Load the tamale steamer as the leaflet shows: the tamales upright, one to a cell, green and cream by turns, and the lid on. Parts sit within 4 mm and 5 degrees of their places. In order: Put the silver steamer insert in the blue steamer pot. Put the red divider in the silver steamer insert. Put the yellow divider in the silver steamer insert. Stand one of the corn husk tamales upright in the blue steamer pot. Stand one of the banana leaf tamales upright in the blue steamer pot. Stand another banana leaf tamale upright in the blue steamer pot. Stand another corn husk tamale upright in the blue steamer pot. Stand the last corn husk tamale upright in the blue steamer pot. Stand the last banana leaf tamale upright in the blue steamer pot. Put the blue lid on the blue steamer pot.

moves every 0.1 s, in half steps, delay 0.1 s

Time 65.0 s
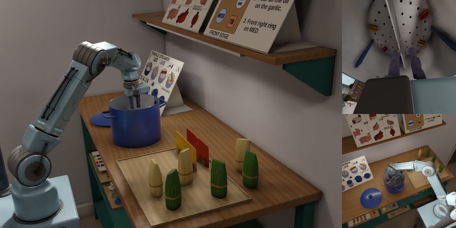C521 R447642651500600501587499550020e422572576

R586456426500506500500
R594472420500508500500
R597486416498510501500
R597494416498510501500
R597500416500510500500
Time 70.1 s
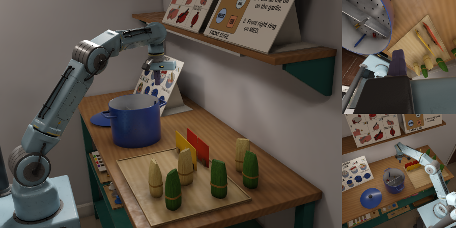C521 R475613631500600500598500478000e423569569

R509492460500492500500
R540496446500486500500
R565498434500478500500
R587500428500472500500
R594504424500466500500
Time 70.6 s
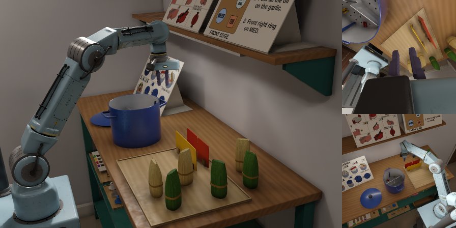C521 R481610619501600500599499490020e424566561

R588520429500466500500
R577544439500468500500
R562576454500468500500
R545602464500470500500
R527614478502476499500
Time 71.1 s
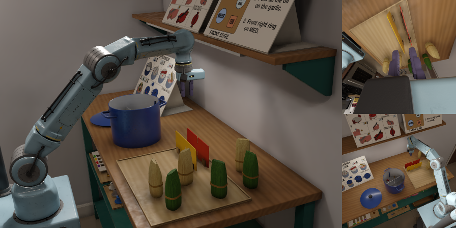C521 R504623600500600500597500524020e438575553

R514610488502484499500
R504590496
R502566499500498500500
R499536498
R500518500
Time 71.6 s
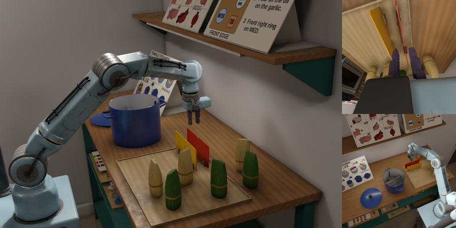C521 R508646598500600500594500534020e443579551

hold
R500502500
hold
hold
R505518506
R508540512
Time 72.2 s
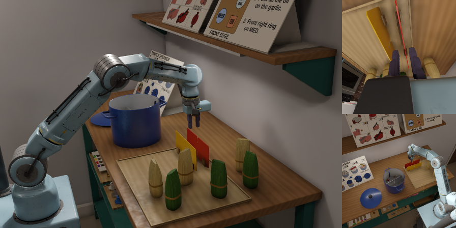C521 R508649598500600500594500534020e443579551

R508556512
R503560505500498500500
R504548503
R505532502
R504514503e510510493
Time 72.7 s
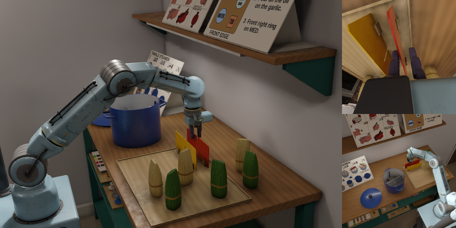C521 R510663600500600500594500535020e448585553

Re505504493
hold
R502502499
R502502499502500499480
hold
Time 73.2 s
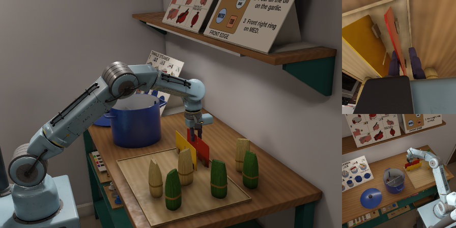C521 R510664600500600500594500535020e449586552

hold
hold
hold
hold
R503496501
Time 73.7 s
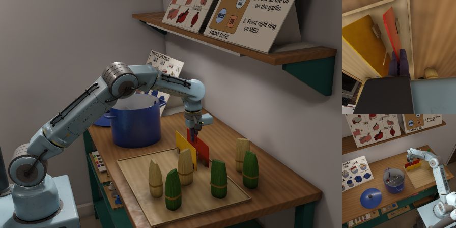C521 R510664600500600500594500535002e449586552

R503478501
R503452501
R501420502
R498396505499500498500
R485380514500504500500
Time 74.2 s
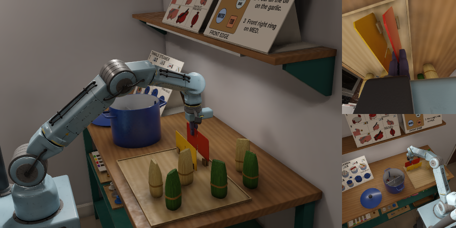C521 R510651600500600501594500535001e445581552

R471376528500508500500
R457384544498520501500
R444402557498530501500
R428420571498538501500
R417440579500542500500
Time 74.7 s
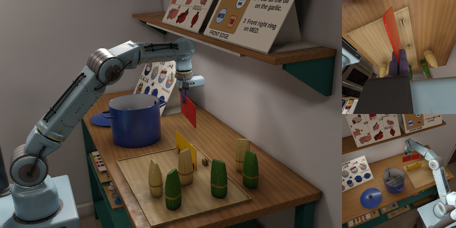C521 R500623609500600501598500520001e436574558

R410458589500548500500
R409474590498548501500
R408488593498548501500
R406494594500544500500
R407498591500540500500
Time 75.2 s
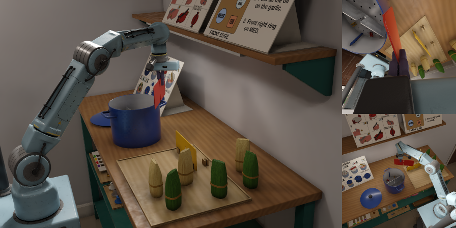C521 R473613635500600500596500473001e421570573

R410500588500536500500
R424506576500524500500
R440508559501514502500
R462510537
R480510519500502500500
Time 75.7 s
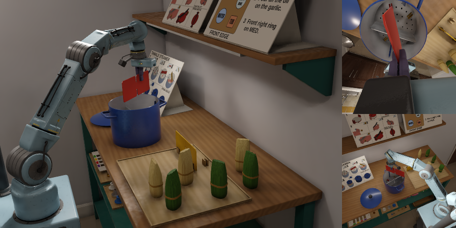C521 R454614654500600500587500451001e414572583

R494508505
R498506501
hold
hold
hold
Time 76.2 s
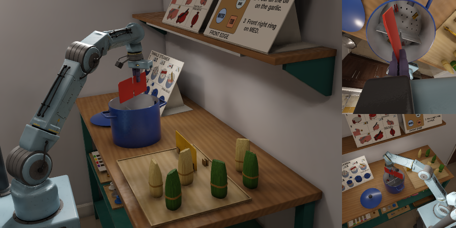C521 R451616657500600501587500450001e413572584

R495516498
R492534497
R495544498
R499546498500502500500e512502492
R499548498e513504494
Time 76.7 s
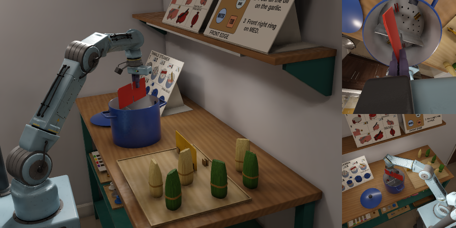C521 R450624657500600500586500450001e414571583

R499550498
R498550501
R500548500
R500548500
R499548498
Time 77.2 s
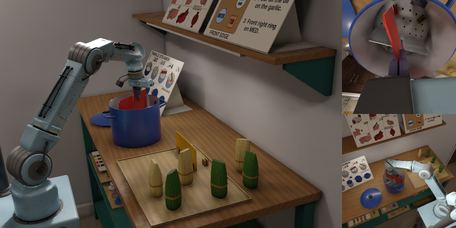C521 R450637657501600500586500450001e416573583

R499550498
R499550498
R498548501
R498546501
R498536501
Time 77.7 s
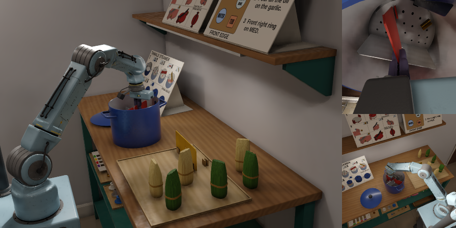C521 R450651657501600500586499450001e418575584

R499522498
R499516498
R499512498
R500506500
hold
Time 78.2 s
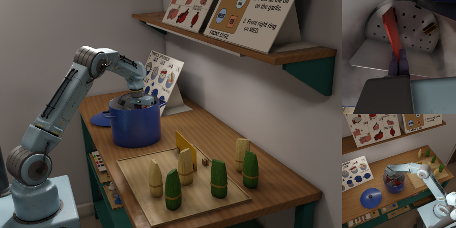C521 R450656656501600501586500450001e420577585

R498502501499500503500
hold
R498504501498500501514
R498504501498500501512
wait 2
R499494498
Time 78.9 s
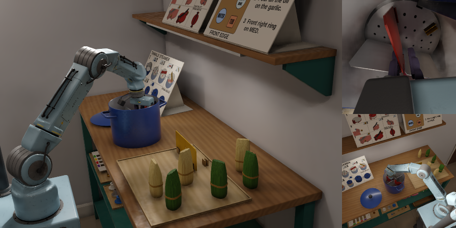C521 R450657657500600500587500450018e420577586

R498480501
R498460501
R504436494
R513422482500498500500
R534420456500488500500
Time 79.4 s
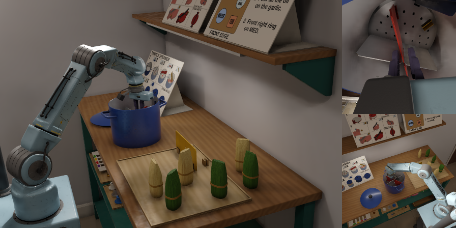C521 R451646656500600500587500450018e417573582

R551434432500476500500
R565452412500466500500
R570468403500460500500
R573480401501454502500
R575488400500450500500
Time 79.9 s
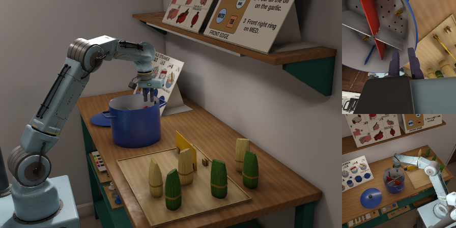C521 R464632637500600501596500472018e420567569

R573496401500450500500
R573502399500450500500
R573512399500454500500
R569526405500460500500
R562546418500468500500
